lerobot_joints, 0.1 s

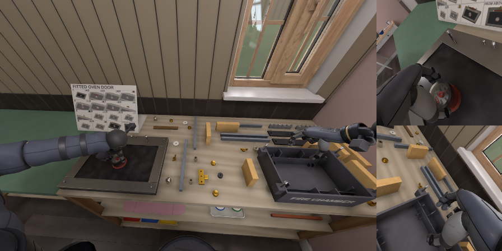R joints 54 81 -50 101 97 -60 -20, 508 -401 185, 0 0 -100, 82 57 0, 63, tips 15 8 124, 23 86 126, 6 86 125, -10 40 66, -21 39 60. L joints 75 70 -97 118 48 -99 132, 430 413 60, 0 0 -100, -17 -99 0, 52, tips 15 -11 124, 24 -78 125, 6 -78 125, -9 -40 57, -21 -40 52. Torso joints 662. Base. Head 8 42. Camera 133 12 600, 73 11 -67, 14 -99 0
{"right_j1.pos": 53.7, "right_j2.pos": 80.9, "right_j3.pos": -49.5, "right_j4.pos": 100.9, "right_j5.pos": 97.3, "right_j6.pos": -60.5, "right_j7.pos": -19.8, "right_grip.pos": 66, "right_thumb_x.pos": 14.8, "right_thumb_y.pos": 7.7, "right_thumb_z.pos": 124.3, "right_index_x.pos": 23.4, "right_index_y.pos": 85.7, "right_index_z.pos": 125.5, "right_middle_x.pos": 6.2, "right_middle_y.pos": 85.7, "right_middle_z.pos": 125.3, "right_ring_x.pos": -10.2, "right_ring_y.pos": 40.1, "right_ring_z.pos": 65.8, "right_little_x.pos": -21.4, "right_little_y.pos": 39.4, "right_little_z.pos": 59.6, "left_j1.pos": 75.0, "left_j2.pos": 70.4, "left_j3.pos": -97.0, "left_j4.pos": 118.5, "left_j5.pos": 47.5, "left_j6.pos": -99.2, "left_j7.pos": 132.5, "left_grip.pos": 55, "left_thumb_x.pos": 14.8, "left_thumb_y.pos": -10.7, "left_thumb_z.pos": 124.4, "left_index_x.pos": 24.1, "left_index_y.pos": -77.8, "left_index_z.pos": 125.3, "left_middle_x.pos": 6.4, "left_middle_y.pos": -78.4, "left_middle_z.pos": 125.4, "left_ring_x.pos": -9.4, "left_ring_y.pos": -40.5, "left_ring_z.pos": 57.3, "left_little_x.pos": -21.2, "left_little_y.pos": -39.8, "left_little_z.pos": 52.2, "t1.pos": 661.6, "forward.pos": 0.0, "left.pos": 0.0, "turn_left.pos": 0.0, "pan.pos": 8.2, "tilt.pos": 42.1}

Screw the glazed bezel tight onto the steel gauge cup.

{"right_j1.pos": 53.7, "right_j2.pos": 80.9, "right_j3.pos": -49.5, "right_j4.pos": 100.9, "right_j5.pos": 97.3, "right_j6.pos": -60.5, "right_j7.pos": -19.8, "right_grip.pos": 66, "right_thumb_x.pos": 14.8, "right_thumb_y.pos": 7.3, "right_thumb_z.pos": 124.3, "right_index_x.pos": 23.4, "right_index_y.pos": 85.7, "right_index_z.pos": 125.5, "right_middle_x.pos": 6.1, "right_middle_y.pos": 85.9, "right_middle_z.pos": 125.3, "right_ring_x.pos": -10.2, "right_ring_y.pos": 40.0, "right_ring_z.pos": 65.8, "right_little_x.pos": -21.1, "right_little_y.pos": 39.5, "right_little_z.pos": 59.6, "left_j1.pos": 74.5, "left_j2.pos": 76.4, "left_j3.pos": -98.3, "left_j4.pos": 123.4, "left_j5.pos": 39.1, "left_j6.pos": -88.3, "left_j7.pos": 116.8, "left_grip.pos": 39, "left_thumb_x.pos": 15.9, "left_thumb_y.pos": -31.9, "left_thumb_z.pos": 121.6, "left_index_x.pos": 22.9, "left_index_y.pos": -66.6, "left_index_z.pos": 123.5, "left_middle_x.pos": 6.4, "left_middle_y.pos": -67.1, "left_middle_z.pos": 122.3, "left_ring_x.pos": -10.4, "left_ring_y.pos": -41.4, "left_ring_z.pos": 56.5, "left_little_x.pos": -21.0, "left_little_y.pos": -40.3, "left_little_z.pos": 51.7, "t1.pos": 661.6, "forward.pos": 0.0, "left.pos": 0.0, "turn_left.pos": 0.0, "pan.pos": 8.2, "tilt.pos": 42.1}
